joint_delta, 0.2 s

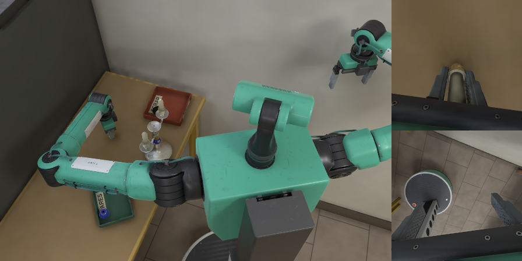R joints 17 113 7 126 -58 96 -144, 354 -415 1232, 0 0 -100, 0 -100 0, 110. L joints 60 64 -76 88 -102 76 131, 581 471 848, 0 -1 -100, 96 29 0, 28. Torso joints 677. Base. Camera -460 257 2207, 58 -9 -81, -17 -98 -1

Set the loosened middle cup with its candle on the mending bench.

L494496498493496491498472 B500500500
